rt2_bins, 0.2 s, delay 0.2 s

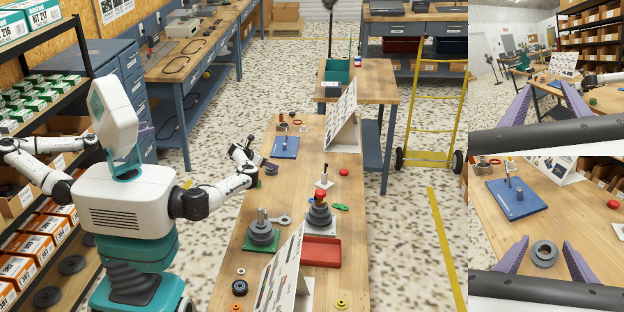R 764 -369 50, 62 -50 -60, -63 -77 0, 71. L 516 126 352, 76 -64 -8, -64 -77 -1, 60. Base. Camera -1047 -700 1203, 83 24 -51, 24 -97 -7

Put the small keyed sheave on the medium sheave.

0 127 128 125 128 128 128 113 128 128 128 128 128 128 135 128 128 128
